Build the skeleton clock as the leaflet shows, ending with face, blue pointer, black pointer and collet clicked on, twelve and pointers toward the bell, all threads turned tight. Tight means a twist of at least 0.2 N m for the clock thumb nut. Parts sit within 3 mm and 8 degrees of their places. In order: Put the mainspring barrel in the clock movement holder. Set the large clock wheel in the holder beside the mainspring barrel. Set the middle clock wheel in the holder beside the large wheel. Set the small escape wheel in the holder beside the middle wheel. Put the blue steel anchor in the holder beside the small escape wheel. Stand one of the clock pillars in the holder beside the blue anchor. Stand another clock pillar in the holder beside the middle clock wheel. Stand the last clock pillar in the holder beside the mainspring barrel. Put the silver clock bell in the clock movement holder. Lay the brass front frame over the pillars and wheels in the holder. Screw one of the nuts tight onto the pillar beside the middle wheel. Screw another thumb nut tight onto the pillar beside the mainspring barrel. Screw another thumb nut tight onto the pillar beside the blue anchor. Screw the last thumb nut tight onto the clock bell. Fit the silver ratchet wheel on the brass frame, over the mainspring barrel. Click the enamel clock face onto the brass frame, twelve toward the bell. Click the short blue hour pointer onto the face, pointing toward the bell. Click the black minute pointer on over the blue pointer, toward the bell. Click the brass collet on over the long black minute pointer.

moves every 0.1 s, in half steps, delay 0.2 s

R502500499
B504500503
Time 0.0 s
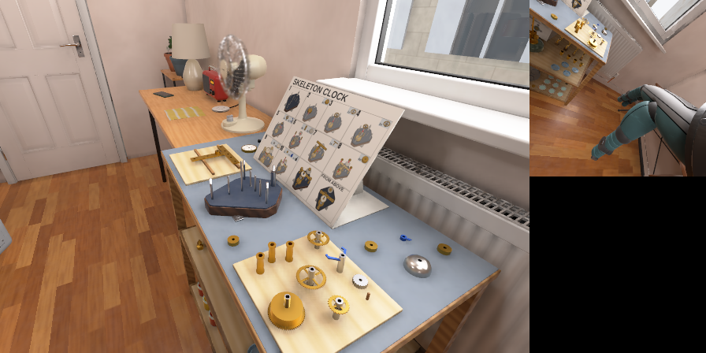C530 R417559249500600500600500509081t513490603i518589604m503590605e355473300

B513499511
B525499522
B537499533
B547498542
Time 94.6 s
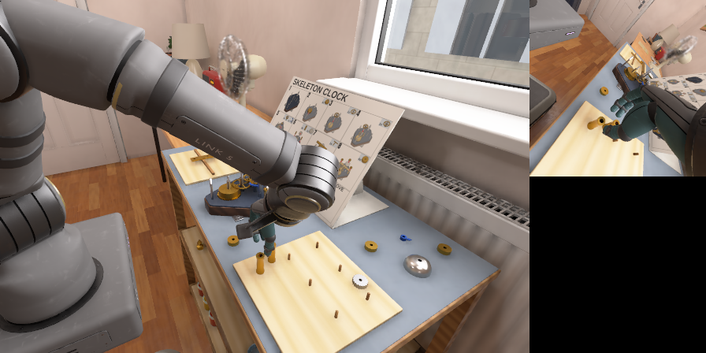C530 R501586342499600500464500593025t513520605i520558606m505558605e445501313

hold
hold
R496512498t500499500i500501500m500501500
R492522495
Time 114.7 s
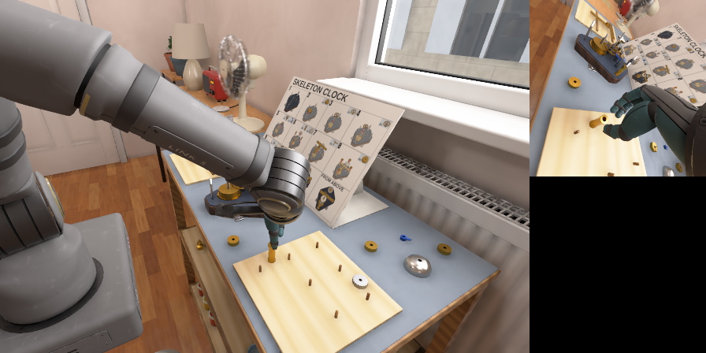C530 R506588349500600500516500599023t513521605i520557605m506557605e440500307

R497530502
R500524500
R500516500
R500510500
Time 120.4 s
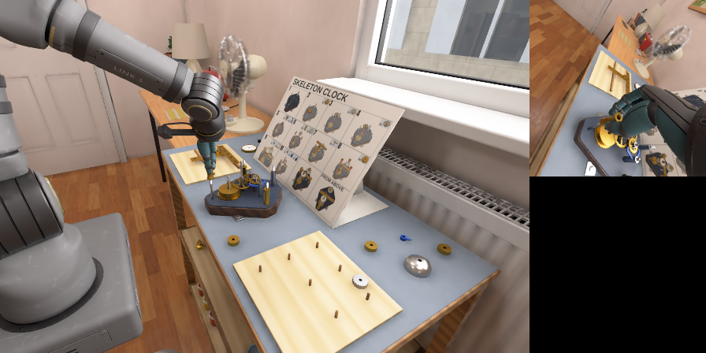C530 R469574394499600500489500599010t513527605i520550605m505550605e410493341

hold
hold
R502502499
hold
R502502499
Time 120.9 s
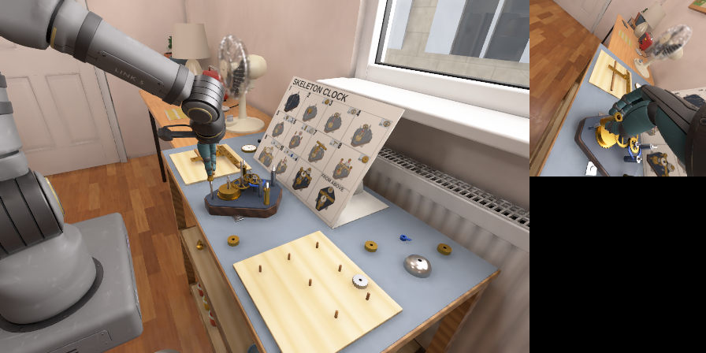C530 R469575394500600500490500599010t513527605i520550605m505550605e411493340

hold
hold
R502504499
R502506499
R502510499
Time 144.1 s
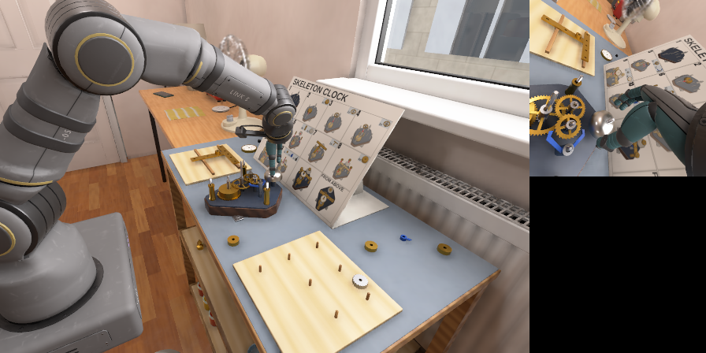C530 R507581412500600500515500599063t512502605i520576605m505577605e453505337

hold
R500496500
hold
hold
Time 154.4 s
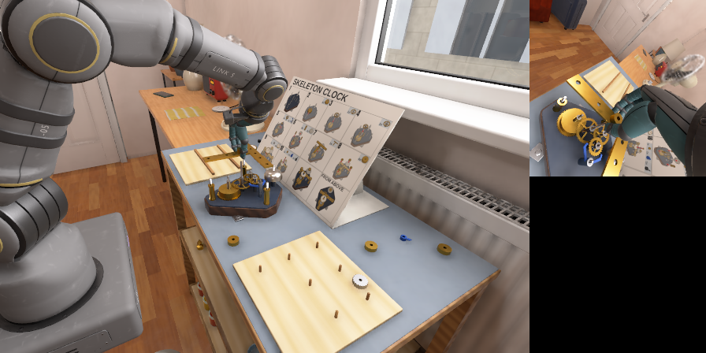C530 R486569404500600500452500588017t513525604i517554605m503554605e447501330

R500506500
R500504500
hold
hold
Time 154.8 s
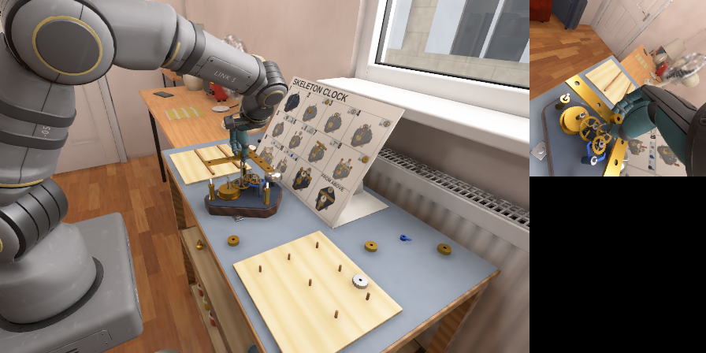C530 R486571403500600500452500588017t512524604i517554605m504554605e448501330

hold
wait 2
R500500500500502496500
R497504499502504492500
R497506499502504492500
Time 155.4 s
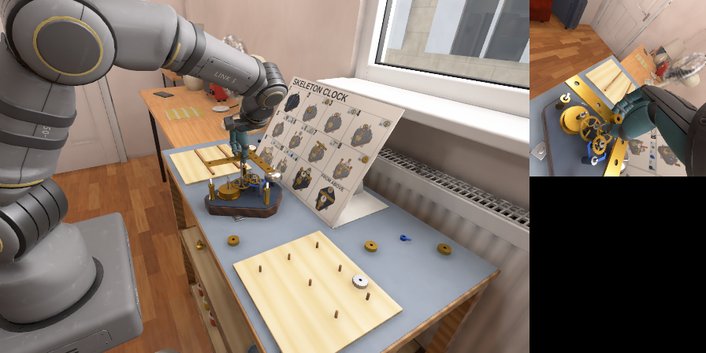C530 R486572403500600500452500588017t512524604i517554605m504554605e448501330

R498506501
R500506500
R500504500
R500504500
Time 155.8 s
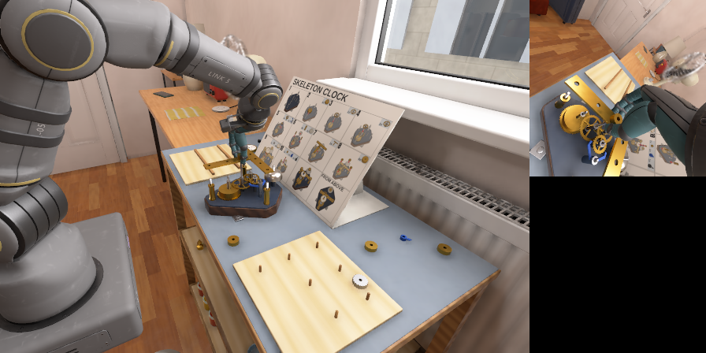C530 R486573403504600501453501589017t512524604i517554605m504554605e446500330

hold
R502502499
Rt502515496
R501500497
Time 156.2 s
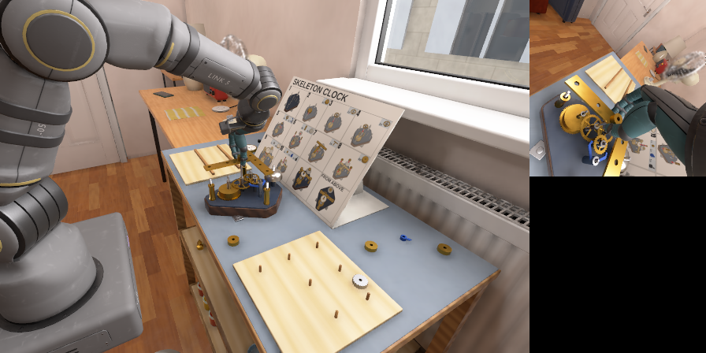C530 R486574404504600501454501589017t512524604i517554605m504554605e446500330

hold
hold
R500498500
hold
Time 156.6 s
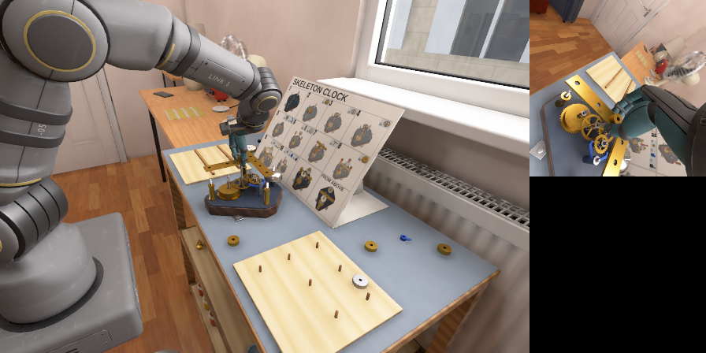C530 R486574403504600501454501589017t513524604i517554605m504554605e447500330

hold
hold
hold
R500500500
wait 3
R502500499
R502504499
R502508499
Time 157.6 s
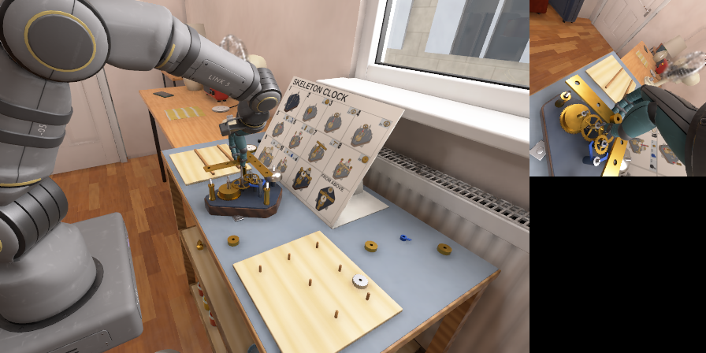C530 R486574404504600501454501589017t513524604i517554605m504554605e447500330

R500514500
R500520500
R499526498
R499526498
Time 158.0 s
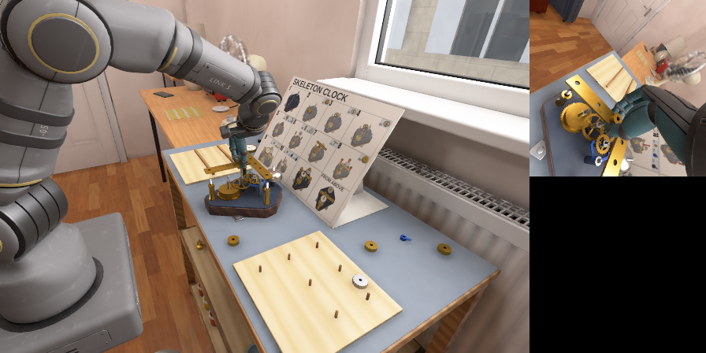C530 R486576404504600501454501589017t513524604i517554605m504554605e447501330

R502522499
R500514500
hold
hold
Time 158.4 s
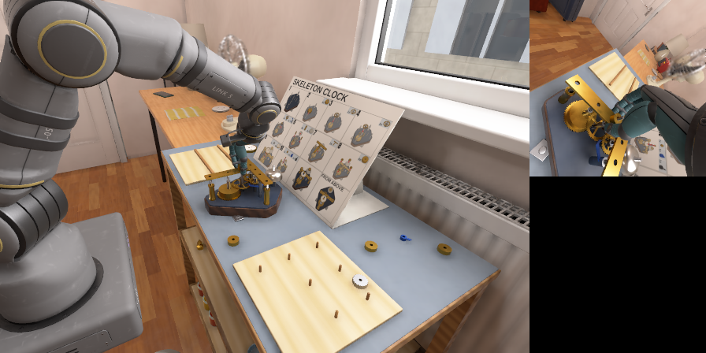C530 R486581404504600501454501589017t513524604i517554605m504554605e449502330

hold
R500498500
R502494499
R502492499t501516495i501492498
R502490499
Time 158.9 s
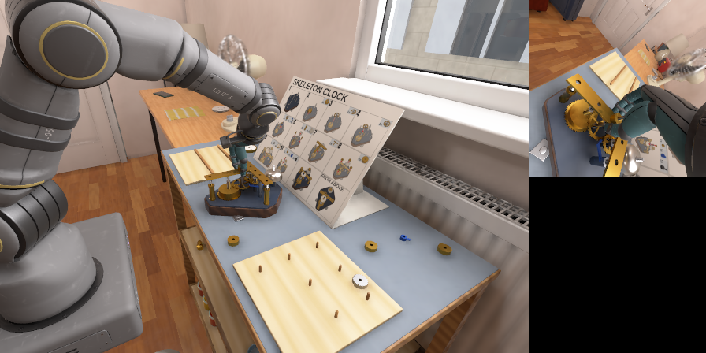C530 R486581404504600501454501589017t513524604i517554605m504554605e449502330

R500492500500498500500
R500494500501494502500
hold
hold
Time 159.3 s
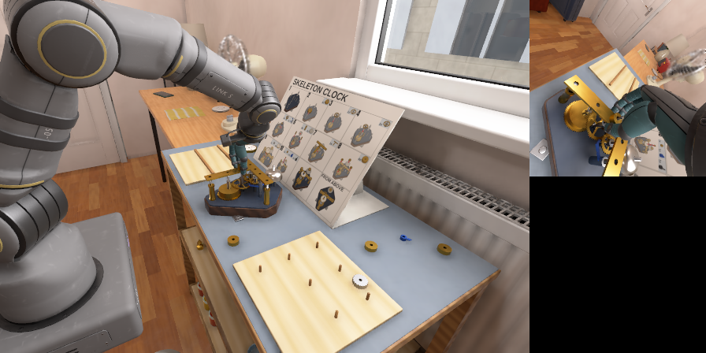C530 R486580404504600501453501588017t513524604i519554605m504554605e449502330

hold
hold
R502502499
R502504499
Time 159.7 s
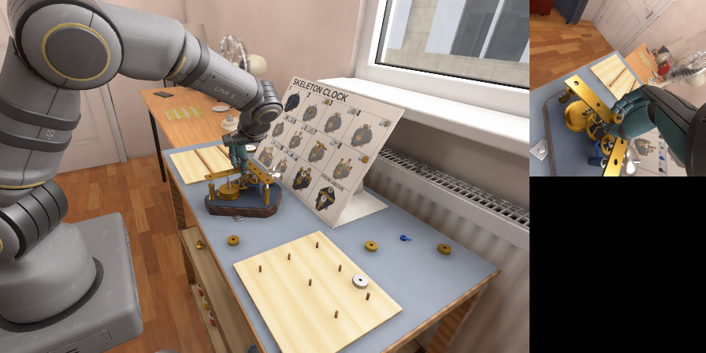C530 R486580404503600501451500587017t513524604i519554605m504554605e450502330

R502506499
R500506500
hold
hold
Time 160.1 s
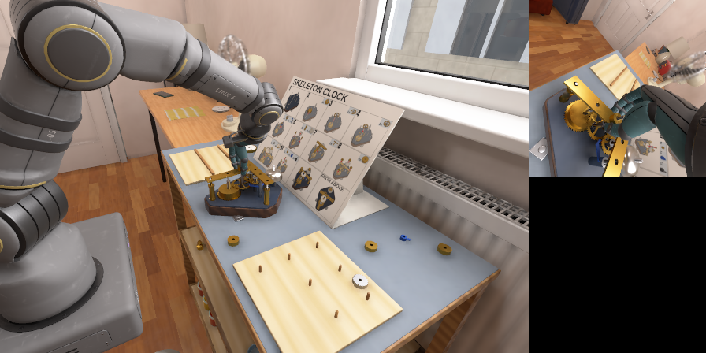C530 R486581404503600501451500587017t513524604i519554605m504554605e450502330

hold
Rt502515495
hold
hold
R500500500
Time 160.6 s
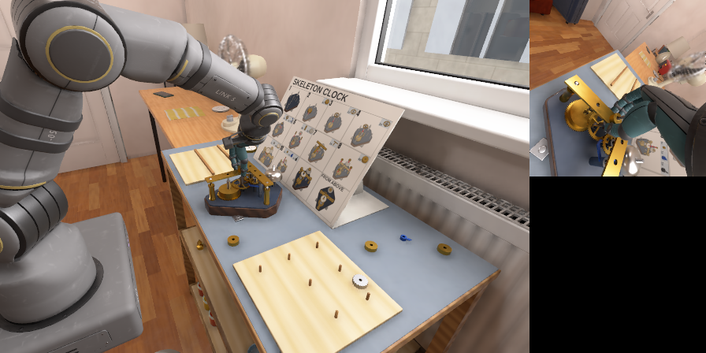C530 R486581404503600501451500587017t513524604i519554605m504554605e450503330

R500504500
R500508500
R499512498
R501512497
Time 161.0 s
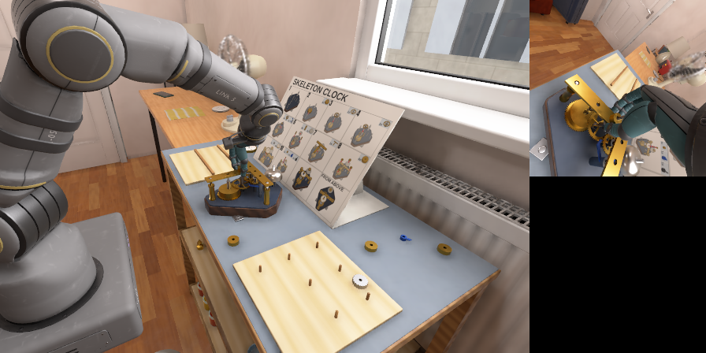C530 R486582404503600501451500587017t513524604i519554605m504554605e450503330

R502514499
R502512499
R500510500
hold
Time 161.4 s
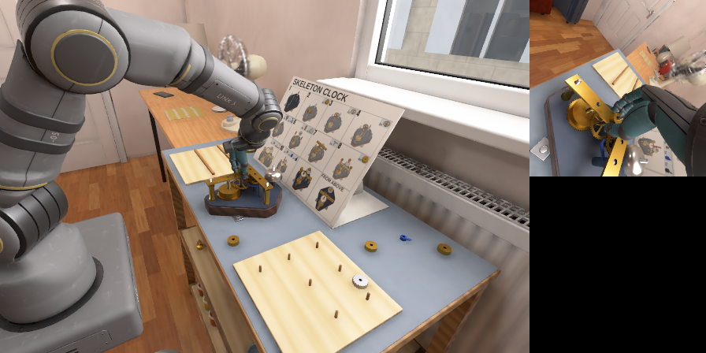C530 R486584404503600501451500587017t513524604i519554605m504554605e451503330

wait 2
R500502500t501508498i499496499m500497499
Rt500501500i500500501m500499500
Rt500499500i500501500m500501500
Rt500499500i500502500m500502500
Rt500498500i500502500m500503500
Rt500498500i500503500m500503500
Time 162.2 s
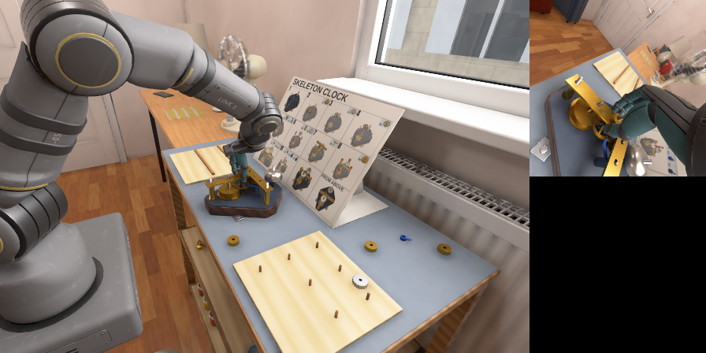C530 R486585404503600501451500587020t513522605i519555606m504555605e452504330

Rt500492500i500507500m500507500
Rt500494500
Ri499505500m500505500
hold
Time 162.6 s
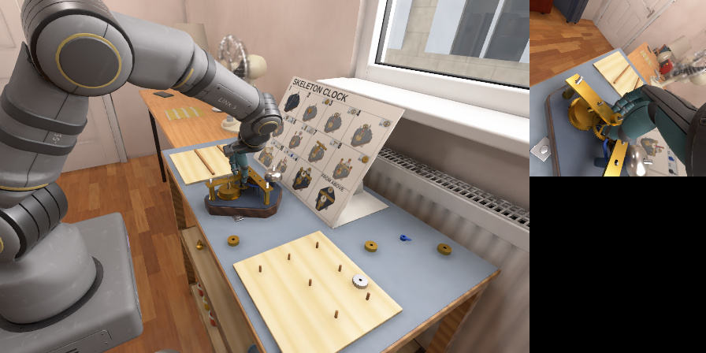C530 R486585404503600501451500587029t513518605i519560606m504560605e452504330

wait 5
R502498499
R502490499
R501476497
R499458498
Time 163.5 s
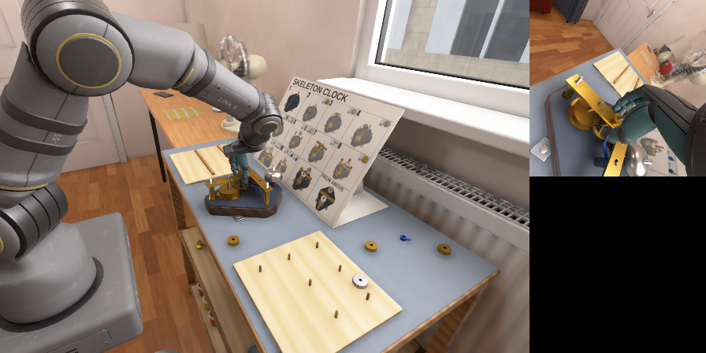C530 R486585404503600501451500587035t513515605i518563606m504564605e452504330

R500440500
R500432500
R500428500
R500438500
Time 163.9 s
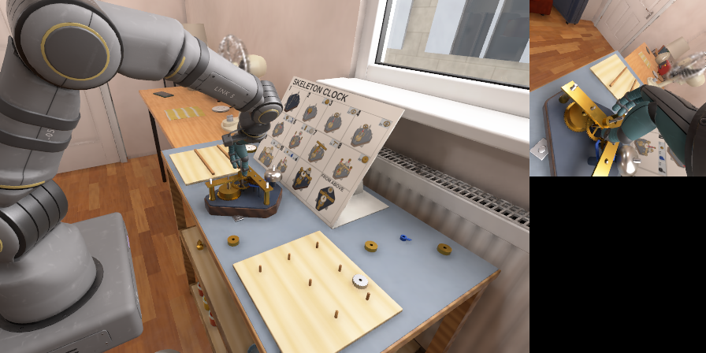C530 R486578404503600501451500587035t513515605i518563606m504564605e450502330

R502450499500500500500
R502466499
R502480499
hold
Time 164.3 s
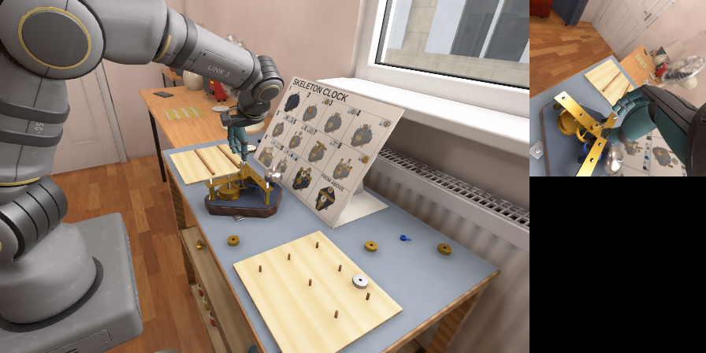C530 R486569404504600501451501587035t513515605i518563606m504564605e446500330

hold
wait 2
Rt500497500i500504500m500502500
Rt500489501i501513501m500508501
Rt500481500i502521500m501517501
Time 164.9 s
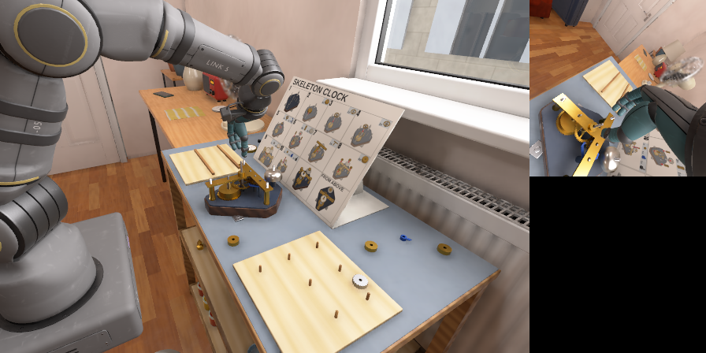C530 R486567404503600501451501587035t513515605i518563606m504564605e445499330

Rt500478499i502520499m502522500
Rt500483498i501513498m502518499
Ri501506498
hold
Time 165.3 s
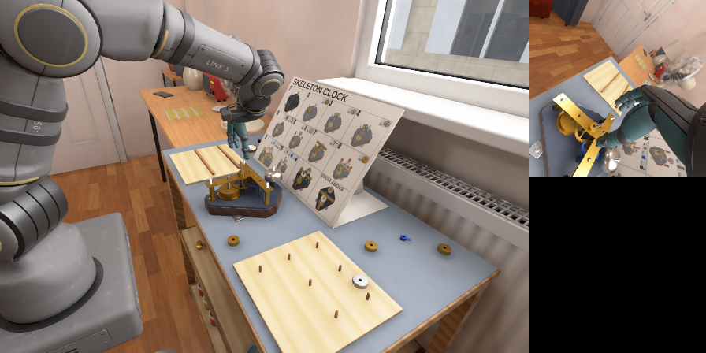C530 R486567404503600501451501587069t513499605i519583606m504579607e445499330

hold
Rm500501500
B500505500
Ri500504499 B500515500
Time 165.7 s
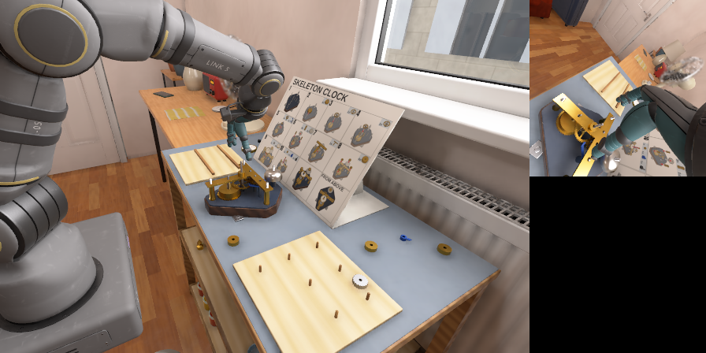C530 R486567404503600501451501587081t513490603i520586605m506589605e445499330

B500526500
B500536500
B500544500
B500552500
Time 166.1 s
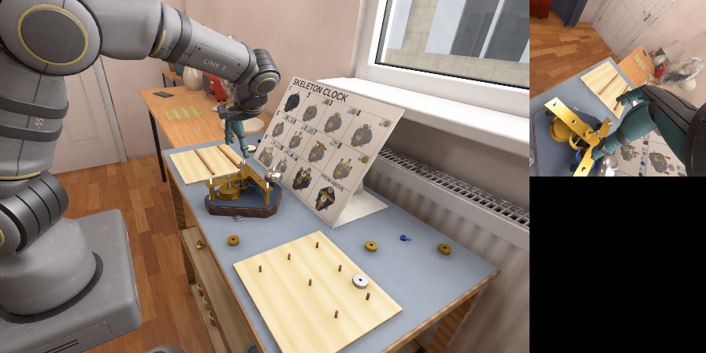C530 R483567408503600502451500587081t513490603i520587605m506590605e442499335

B500559500
B500564500
B499566500
B499567499
